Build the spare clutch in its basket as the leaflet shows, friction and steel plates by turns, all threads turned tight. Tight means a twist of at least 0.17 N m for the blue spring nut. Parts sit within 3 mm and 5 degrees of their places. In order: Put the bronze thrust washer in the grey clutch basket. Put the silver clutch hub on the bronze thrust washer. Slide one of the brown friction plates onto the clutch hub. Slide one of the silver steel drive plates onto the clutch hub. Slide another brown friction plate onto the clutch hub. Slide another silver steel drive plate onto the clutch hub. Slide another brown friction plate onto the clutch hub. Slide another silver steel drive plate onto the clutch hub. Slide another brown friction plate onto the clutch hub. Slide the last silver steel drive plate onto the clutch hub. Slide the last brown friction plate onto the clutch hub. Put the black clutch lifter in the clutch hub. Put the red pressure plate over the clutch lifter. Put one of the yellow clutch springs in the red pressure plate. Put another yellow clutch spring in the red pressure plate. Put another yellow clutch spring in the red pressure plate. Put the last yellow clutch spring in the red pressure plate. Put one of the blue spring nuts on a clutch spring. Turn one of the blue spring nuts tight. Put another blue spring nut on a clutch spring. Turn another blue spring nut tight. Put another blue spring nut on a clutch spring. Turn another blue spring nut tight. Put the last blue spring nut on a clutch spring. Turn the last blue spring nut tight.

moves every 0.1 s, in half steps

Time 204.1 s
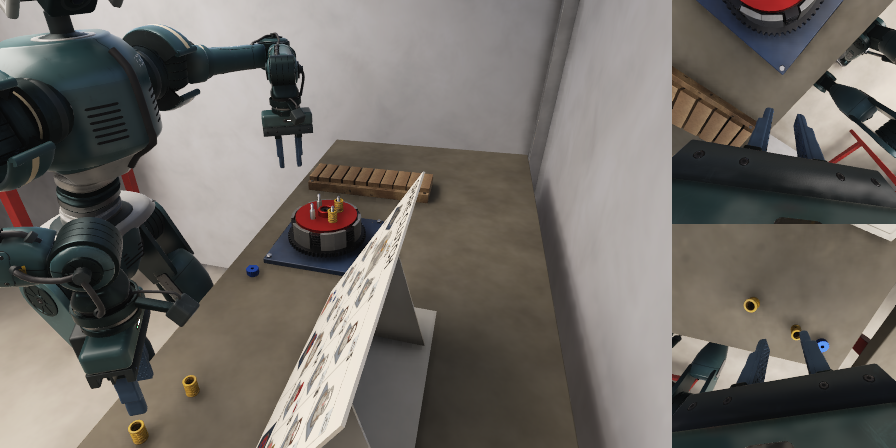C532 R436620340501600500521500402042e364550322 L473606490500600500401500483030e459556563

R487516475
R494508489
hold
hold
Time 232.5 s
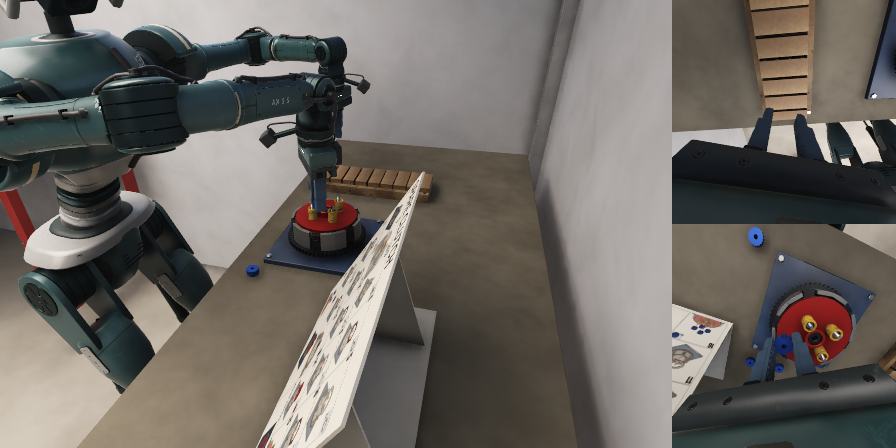C532 R493604437500600500469500595023e445540380 L498603524500600500444500417030e444554575

R547490579501462499500
R538498563500470497500
R525506538500480497500
R512508519500490500500
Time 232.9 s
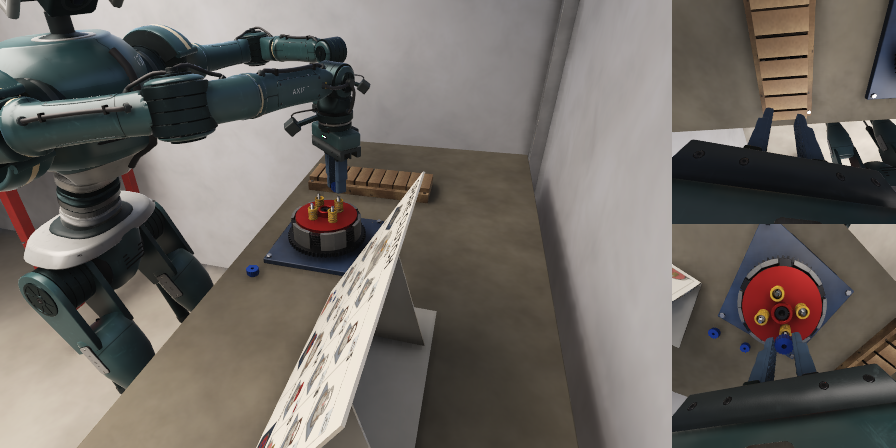C532 R501603451501600500448500585023e448544398 L498604524500600500444500417030e444554575

R505506507500496500500
hold
hold
hold
hold
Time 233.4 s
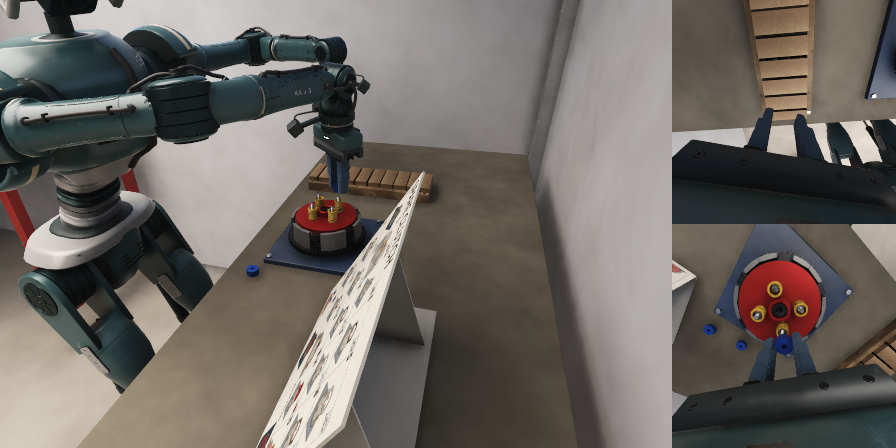C532 R501604452501600500446500584023e448545399 L498603524500600500444500417030e444554575

hold
R500506497
R498510496
R498512496e500496497
R500512497e500496500
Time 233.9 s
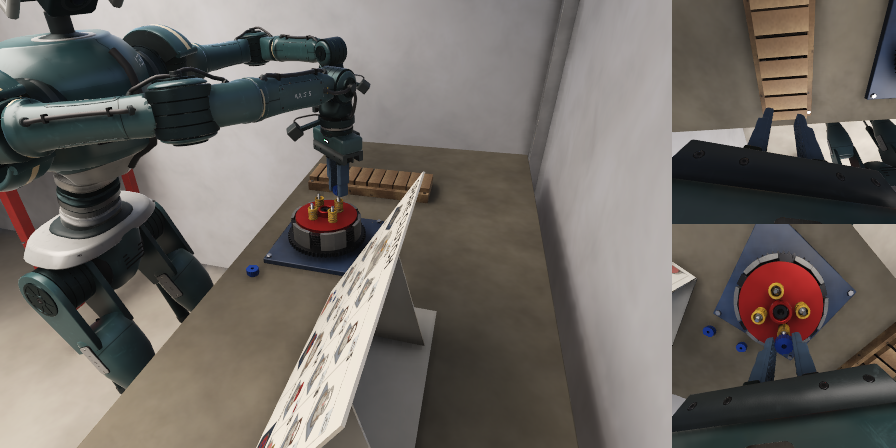C532 R501605451501600500446500584023e448545399 L498604524500600500444500417030e444554575

R500510500e500502500
R500508500e501506501
hold
hold
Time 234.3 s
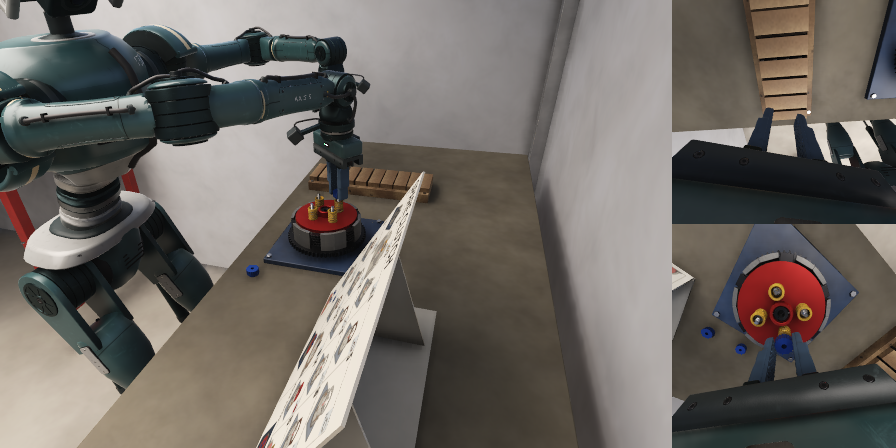C532 R501607451501600500446500584023e448545399 L498603524500600500444500417030e444554575

hold
R500500500500502500500
R500502500500516500500
R500502500500534500500
